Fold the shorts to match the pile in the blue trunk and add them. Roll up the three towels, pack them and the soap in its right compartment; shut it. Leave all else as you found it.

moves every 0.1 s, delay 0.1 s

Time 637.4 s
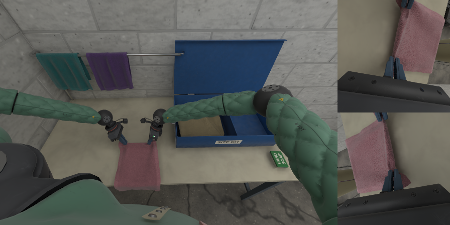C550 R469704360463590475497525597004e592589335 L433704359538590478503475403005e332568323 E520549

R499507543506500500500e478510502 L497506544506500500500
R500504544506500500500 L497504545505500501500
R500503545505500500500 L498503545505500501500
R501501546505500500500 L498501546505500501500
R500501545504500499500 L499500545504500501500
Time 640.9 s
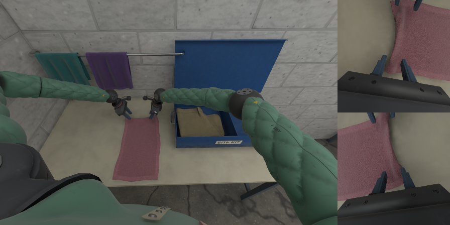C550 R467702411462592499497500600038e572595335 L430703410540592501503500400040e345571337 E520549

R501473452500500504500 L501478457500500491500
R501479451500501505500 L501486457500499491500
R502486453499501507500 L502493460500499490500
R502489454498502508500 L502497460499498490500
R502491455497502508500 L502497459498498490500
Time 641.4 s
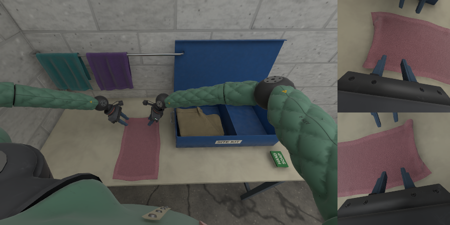C550 R468691389453589499498500600038e591582338 L431695391554584502504500400040e332567323 E520549

R502491454497503509500 L502496458497497489500
R503492454497503510500 L502496458497496489500
R503493455497503510500e524511489 L502496459497496489500
R502494456497504510500 L502496459496495489500
R501494459496505510500 L502497460495495489500
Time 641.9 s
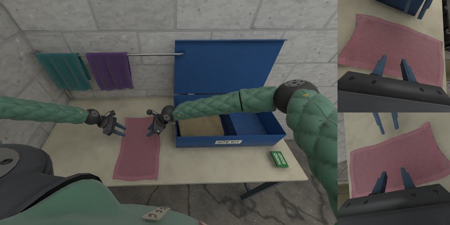C550 R469688367440580498503505600038e606582332 L431694370569573502510494401040e325565311 E520549

R502497458494506511500 L502498459494494489500
R502498460492507511500 L502498461493494489500
R502499463489510511500 L502498461491493489500
R502500467485513511500 L502498463486489490500
R502501470481516510500 L502499466480486490500
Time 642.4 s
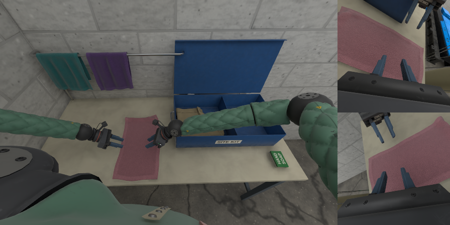C550 R469687348425567498515521597038e618590325 L432693351581559503519478404040e321563305 E520549

R501502472476518509500e515531479 L502499469474483491500
R500502475473520509500 L501500473470482492500
R501503478471520508500 L501500476467481493500
R501503479469520507500 L501500478465481493500
R501503479467519507500 L501500479464481494500
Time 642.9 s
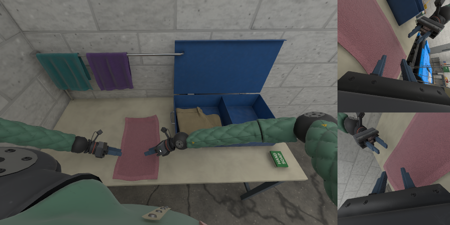C550 R470689336415553497538564567038e627603316 L432694337588548503539432438040e321563303 E520549

R501502482465519506500 L501500481463481495500
R501503483463519505500 L502500483462481495500
R500501485463519504500 L501500484461482496500
R500503486461519503500 L501500486460482496500
R501503488459519502500 L500500487459481497500
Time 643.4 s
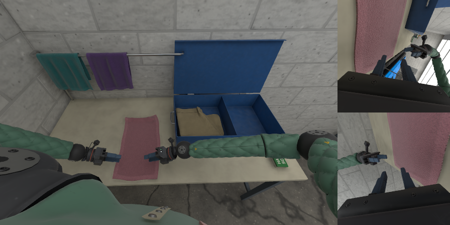C550 R470691328410543497543590499038e632615305 L432695329591542502541409510040e320564303 E520549

R501502490459519501500 L501500489459481498500
R501501492458519500500 L501499490458481498500
R501500493458518499500 L502499492459482498500
R501501493457519499500 L501499492458482498500
R500500494458518499500 L501499492458482499500
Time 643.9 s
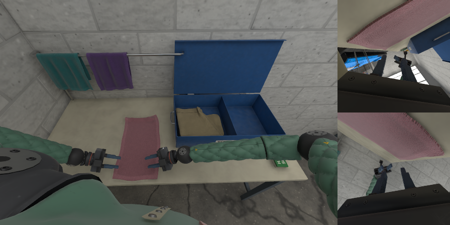C550 R470693324408540497529560425038e632615305 L433695324592540503522443579040e321565303 E520549

R500500494458518499500 L501499492458482499500
R500499495457518499500 L501499493457481498500
R501500495457519499500 L502499494457481498500
R501501495457519499500 L502499494457481499500
R500500495458518499500 L501499494458482499500e502502506
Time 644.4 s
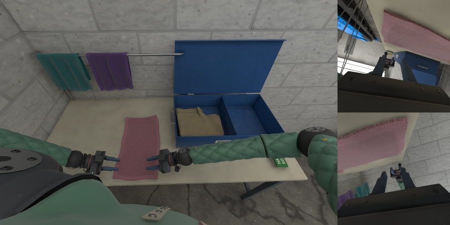C550 R470694321408540498497488401038e631613307 L433695321592539503490516598040e321565303 E520549

R500500496457518499500 L501499494457482498500
R500500496457518499500 L501499495453480498500
R500501496456518499500 L501500494453480498500
R500501496457518499500 L501500494457482499500
R501501496457519499500 L501500495457482499500
